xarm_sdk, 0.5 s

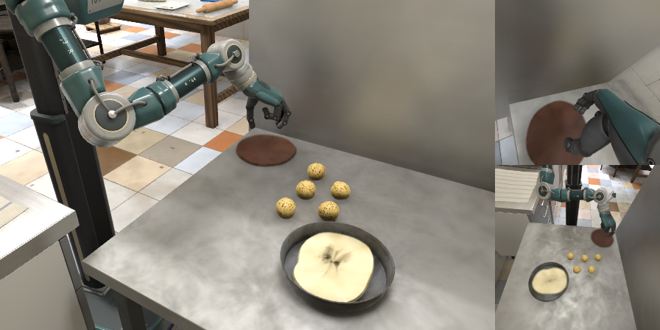R 470 124 83, -2 5 -100, 89 46 0, 56, tips 15 11 124, 24 82 125, 6 83 125, -10 40 66, -21 39 60. Camera 757 -825 573, -28 80 -53, 94 34 0
arm.set_servo_cartesian([470.1, 124.3, 82.7, 179.9, -2.9, 117.4])
arm.set_gripper_position(497)
arm.move_thumb(15.0, 11.4, 124.4)
arm.move_index(23.6, 82.2, 125.3)
arm.move_middle(6.3, 82.8, 125.3)
arm.move_ring(-9.6, 39.9, 65.9)
arm.move_little(-21.4, 39.0, 59.5)

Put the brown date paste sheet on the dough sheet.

arm.set_servo_cartesian([469.8, 122.6, 38.0, 179.9, -2.9, 117.4])
arm.set_gripper_position(496)
arm.move_thumb(14.9, 11.7, 124.3)
arm.move_index(24.1, 82.2, 125.7)
arm.move_middle(6.3, 82.6, 125.3)
arm.move_ring(-9.7, 39.9, 65.5)
arm.move_little(-21.3, 39.1, 59.6)
